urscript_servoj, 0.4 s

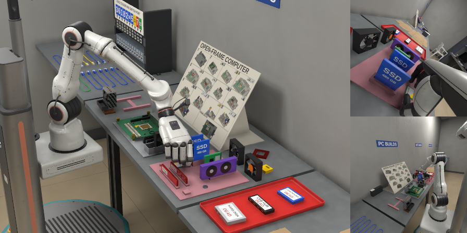R joints 58 10 113 -56 40 63, 311 -540 813, -1 -3 -100, -13 -99 3, 24, tips 23 34 154, 24 98 156, 9 62 105, -14 57 94, -30 55 85. Torso joints 326. Base. Camera -730 -2089 1888, 50 76 -42, 84 -55 0
servoj([1.0103, 0.1764, 1.9639, -0.9755, 0.6919, 1.0923])
rq_move(209)
set_thumb([0.023, 0.034, 0.154])
set_index([0.024, 0.098, 0.156])
set_middle([0.009, 0.062, 0.105])
set_ring([-0.014, 0.057, 0.094])
set_little([-0.030, 0.055, 0.085])
set_torso([0.326])
set_base([0.000, 0.000, 0.0000])

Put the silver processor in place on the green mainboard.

servoj([1.0083, 0.1826, 1.9693, -0.9886, 0.6807, 1.1170])
rq_move(210)
set_index([0.023, 0.098, 0.156])
set_ring([-0.014, 0.058, 0.094])
